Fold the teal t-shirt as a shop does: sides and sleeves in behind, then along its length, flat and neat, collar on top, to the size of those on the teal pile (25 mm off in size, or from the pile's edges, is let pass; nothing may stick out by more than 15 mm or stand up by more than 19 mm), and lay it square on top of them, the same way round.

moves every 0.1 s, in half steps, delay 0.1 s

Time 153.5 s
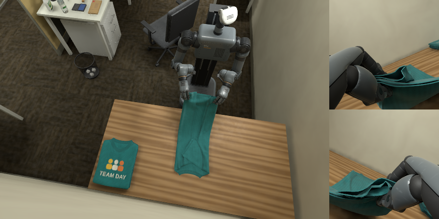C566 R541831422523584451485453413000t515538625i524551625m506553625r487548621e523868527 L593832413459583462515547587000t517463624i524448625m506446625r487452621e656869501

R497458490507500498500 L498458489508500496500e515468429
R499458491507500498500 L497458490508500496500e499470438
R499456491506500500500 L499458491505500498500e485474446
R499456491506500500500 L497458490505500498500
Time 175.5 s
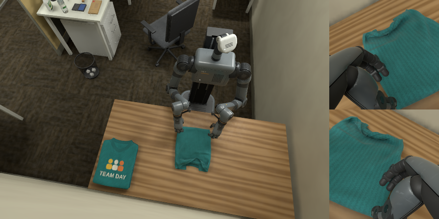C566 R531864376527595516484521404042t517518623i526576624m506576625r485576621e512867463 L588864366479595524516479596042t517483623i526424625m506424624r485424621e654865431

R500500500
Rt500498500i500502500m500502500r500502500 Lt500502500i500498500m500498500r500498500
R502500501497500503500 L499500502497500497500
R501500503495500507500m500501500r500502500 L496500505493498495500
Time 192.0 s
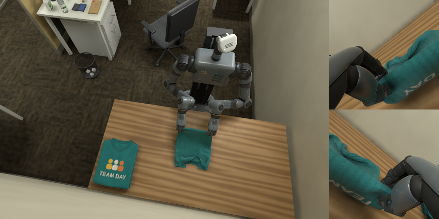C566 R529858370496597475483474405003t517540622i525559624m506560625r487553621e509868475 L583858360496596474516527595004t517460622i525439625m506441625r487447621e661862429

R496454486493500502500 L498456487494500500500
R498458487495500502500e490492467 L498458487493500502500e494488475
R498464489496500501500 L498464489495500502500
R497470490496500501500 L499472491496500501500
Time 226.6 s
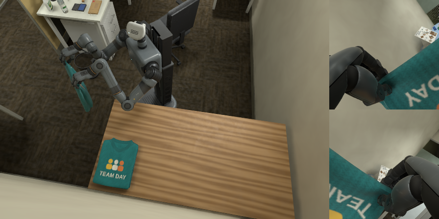C566 R322785466452583471429444457003t516541622i525559625m506560625r487553621e363840527 L350785420452583471570556543003t518459622i525439626m506442625r487449621e428831408

B500500526
L500498500 B500500526
B500500525
Li498523490 B500500525
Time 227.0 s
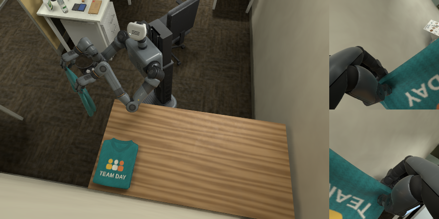C566 R326785455455583467433444451003t516541622i525559625m506560625r487553621e361840518 L357785411454583467567556549003t518459622i525439626m506442625r487449621e436832405

B500500525
B500500526
B500500526
B500500526
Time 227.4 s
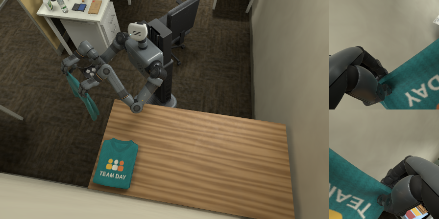C566 R330785444457583464437444446003t516541622i525559625m506560625r487552621e361840510 L365785403457583464563556554003t518459622i525439626m506442625r487449621e444831403

Lm500512494 B500500525
B500500525
B500500525
B500500525
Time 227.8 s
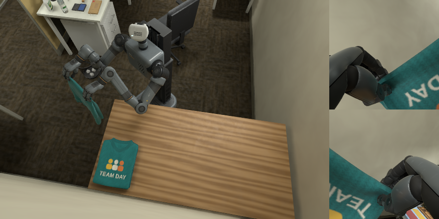C566 R335785434460583461441444441003t516541622i525559625m506560625r487552621e361840502 L373785395460583460558556558003t518459622i525439626m506442625r487449621e453831402

B500500524
B500500524
B500500524
B500500525
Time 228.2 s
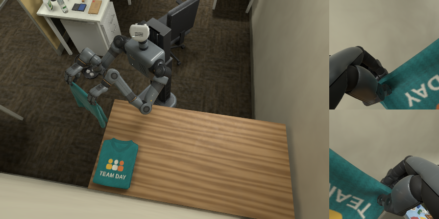C566 R341785424463583458446444437003t516541622i525559625m506560625r487552621e362840494 L382785389463583457554556563003t518459622i525439626m506442625r487449621e460831401

B500500525
B500500524
B500500523
B500500523
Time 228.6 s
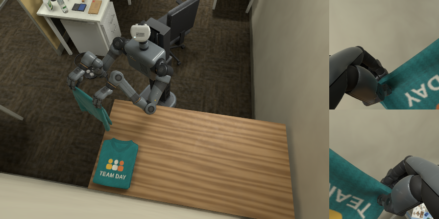C566 R348785415466583455451444433003t516541622i525559625m506560625r487552621e363840487 L391785383466583455549556566003t517459622i525439626m506442625r487449621e468831401

B500500523
B500500523
B500500522
B500500522
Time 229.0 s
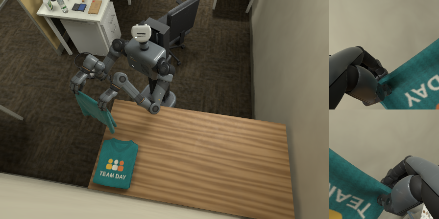C566 R355785407470583453456444430003t516541622i525559625m506560625r487552621e365840479 L400785378470583453544556570003t517459622i525439626m506441625r487449621e476831401

B500500521
B500500521
B500500521
B500500521
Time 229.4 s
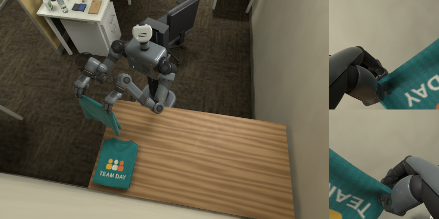C566 R361785400473583451460444427003t516541622i525559625m506560625r487552621e367840473 L409785374473583451540556572003t517459622i525439626m506441625r487449621e483831402

B500500521
B500500520
B500500519
B500500519
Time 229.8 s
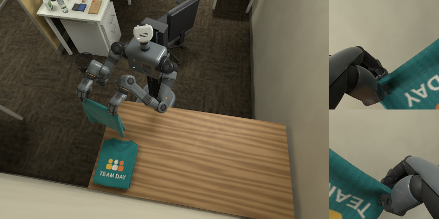C566 R368785393476583450465444425003t516541622i525559625m506560625r487552621e369840467 L417785370476583449535556575003t517459622i525439626m506441625r487449621e489831403

R499500502 L499500502 B500500519
B500500518
B500500517
B500500517
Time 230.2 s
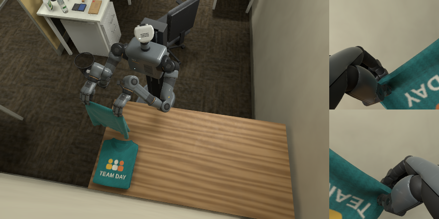C566 R375785388479583448469444423003t517541622i525559625m506560625r487552621e372840461 L425785368479583448531556577003t517459622i525439626m506441625r487449621e495832405

B500500517
B500500517
B500500516
B500500515
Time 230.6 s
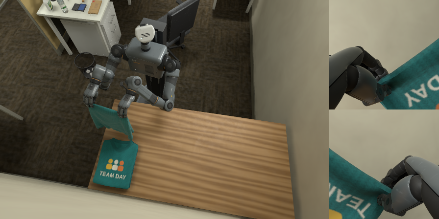C566 R381785384481583447473444422003t517541622i525559625m506560625r487552621e374840457 L432785366481583447527556578003t517459622i525439626m506441625r487449621e500832406

B500500514
B500500514
B500500514
B500500513
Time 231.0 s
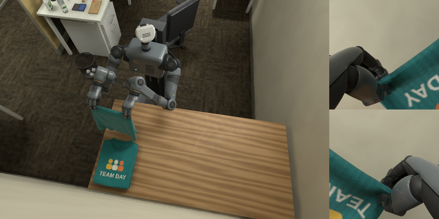C566 R387785380484583446477444420003t517541622i525559625m506560625r487552621e377840453 L439785365484583446523556579003t517459622i525439626m506441625r487449621e505832408

B500500513
B500500512
B500500512
B500500511
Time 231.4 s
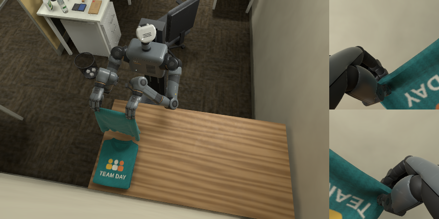C566 R392785377486583446480444420003t517541622i525559625m506560625r487552621e379840449 L444785364486583445520556580003t517459622i525439626m506441625r487449621e509832410

B500500510
B500500509
B500500509
B500500509
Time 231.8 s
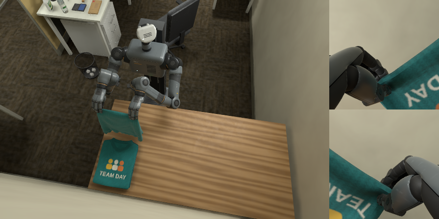C566 R396785375488583445482444419003t517541622i525559625m506560625r487552621e381840446 L449785363488583445518556581003t517459622i525439626m506441625r487449621e512832411

B500500508
B500500507
B500500507
B500500506
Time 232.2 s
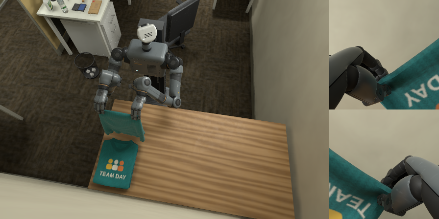C566 R399785373489583445484444419003t517541622i525559625m506560625r487552621e382840444 L452785362489583445516556581003t516459622i525439626m506441625r487449621e514832412

B500500506
B500500505
B500500504
B500500503
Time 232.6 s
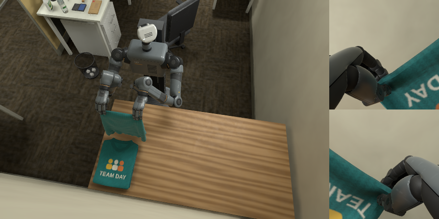C566 R402785372490583445486444418003t517541622i525559625m506560625r487552621e383840443 L455785362490583445514556581003t516459622i525439626m506441625r487449621e516832413

B500500503
B500500503
hold
B500500501
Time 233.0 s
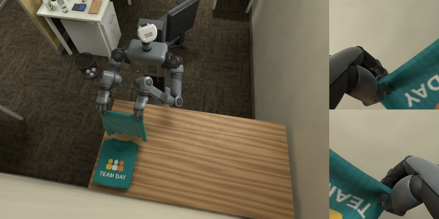C566 R403785371490583445486444418003t517541622i525559625m506560625r487552621e384840442 L456785362491583444514556581003t516459622i525439626m506441625r487449621e517832414

hold
hold
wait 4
R497500503 L497500503
R494502504 L494502504
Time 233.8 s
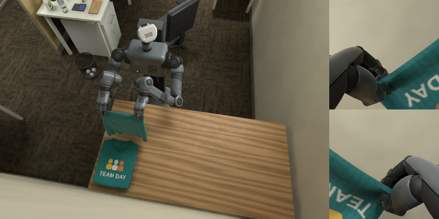C566 R403785371490583445487444418003t517541622i525559625m506560625r487552621e384840442 L457785362491583444513556582003t516459622i525439626m506441625r487449621e517832414

R487504508503500499500 L487504508503500499500
R481506510504500499500 L481506510504500499500
R476510513504500499500 L476510513506500500500
R473514516507500498500 L474514514507500498500
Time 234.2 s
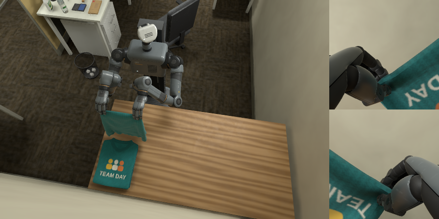C566 R401786373491584446486445417003t517541622i525559625m506560625r487552621e383841443 L454786364491584446514555582003t516459622i525439626m506441625r487449621e515831413

R472514513507500498500 L474514514507500498500
R473516512507500498500 L474516514507500498500
R475518510507500498500 L474518512507502498500
R476520508506500500500 L476520508507500498500
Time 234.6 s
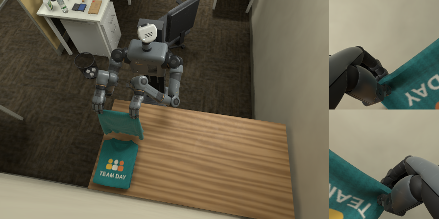C566 R395789376492586450486450415003t517541622i525559625m506560625r487552621e382843445 L448789366492586450514550585003t516459622i525439626m506441625r487449621e511831414

R476522508508500501500 L476522507507500498500
R476522507509500499500 L478522507509500499500
R476524507507502498500 L476524508509500499500
R478526507509500499500 L478526507509500499500e501496498
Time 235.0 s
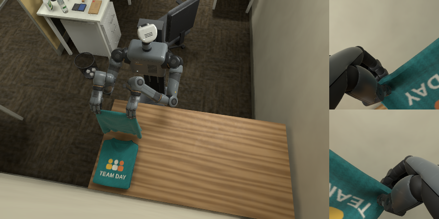C566 R389794377492589455486455412003t517541622i525559625m506560625r487552621e381845448 L443794368493589455515545588003t516459622i525440626m506441625r487449621e507832415

R483524507507500498500 L483524505506500500500e511492493
R486520504507500498500 L489520502504500499500e508494494
R493514502 L491514501504500499500e503498499
R496508501503500499500 L495508502
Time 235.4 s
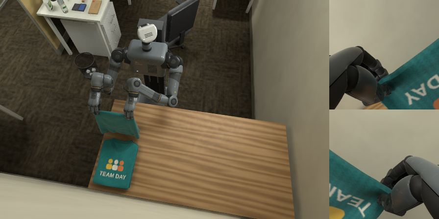C566 R385800379493592460485460410003t517540622i525559625m506560625r487552621e380847451 L439799369493591460515541590003t516459622i525440626m506441625r487449621e508831414

R497504501 L497504501
hold
hold
hold
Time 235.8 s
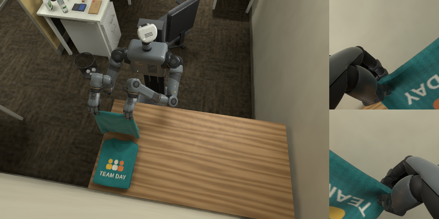C566 R385801379494592461484461409003t517540622i525559625m506560625r487552621e380848452 L438801369493592461515540591003t516460622i525440626m506441625r487449621e508831414

hold
hold
L501498503
hold
L502498501
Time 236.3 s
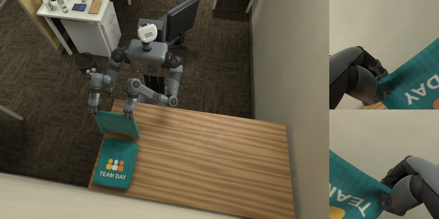C566 R385801379494592461484461409003t517540622i525559625m506560625r487552621e380848452 L438801369493592461515540591003t516460622i525440626m506441625r487449621e508831414

hold
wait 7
R501498498502500501500 L501500498503500499500
R500500494 L498502493
R498502487502500501500 L496504486503500499500
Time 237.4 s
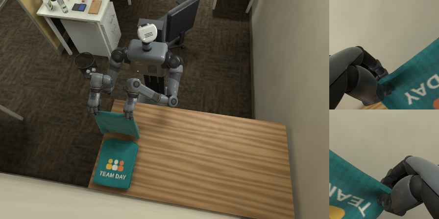C566 R385801378494592462484461409003t517540622i525559625m506560625r487552621e380848451 L438801369494592462516539591003t516460622i525440626m506441625r487449621e508831414

R497504480504500499500 L497506480504500499500
R495508471506500500500 L495508473506500500500
R495510466506500500500 L495510466506500500500
R494512464507500498500 L494512464507500498500
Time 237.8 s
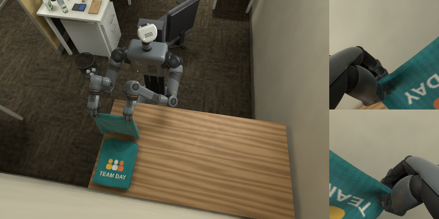C566 R384802374494593465484464408003t517540622i525559625m506560625r487552621e380846450 L437802365494593465516536592003t516460622i525440626m506441625r487449621e507830414

R494514464507500498500 L494514464507500498500
R496514464507500498500 L494516464507500498500
R495516466507500498500 L494516464507500498500
R495516466507500498500 L495516466507500498500
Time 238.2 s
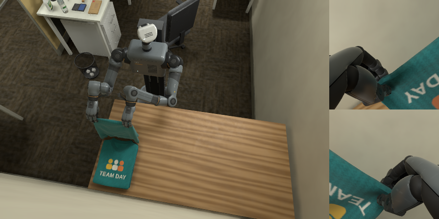C566 R383805366495595470484470406003t517540622i525559625m506560625r487552621e380843447 L436805357495595470516530594003t516460622i525440626m506441625r487449621e506829413

R495516466506500500500 L494516468506500500500
R494518468506500500500 L494518468506500500500
R494520468507500498500 L494522468509500499500
R494522468507500498500 L494522468507500498500e506482489
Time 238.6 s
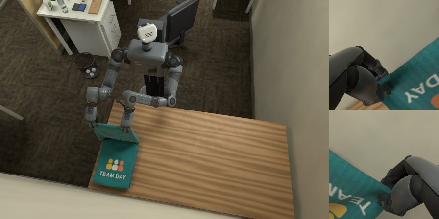C566 R382809359495597476484475405003t517540622i525559625m506560625r487552621e380841445 L435809350496597476516525596003t516460622i525440625m506441625r487449621e504827413

R494522468507500498500 L494522468507500498500e515476486
R495522471507500498500 L498524470507500498500e508480490
R495524471507500498500 L495524471507500498500
R495526473506500500500 L495526471507500498500
